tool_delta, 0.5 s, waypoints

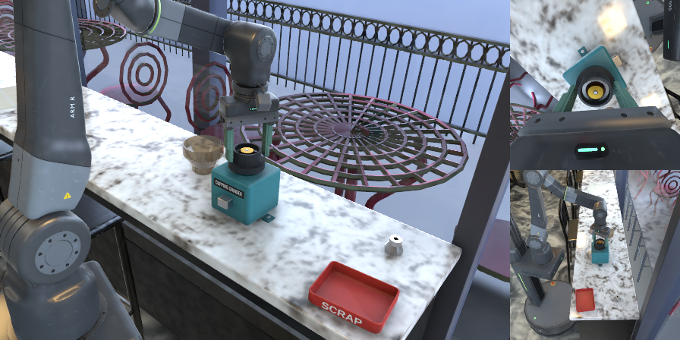R 4 436 848, 0 100 0, -93 0 -37, 69. Camera 574, 2 49 87, 100 -4 0

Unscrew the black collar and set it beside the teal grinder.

R499500500499500496480
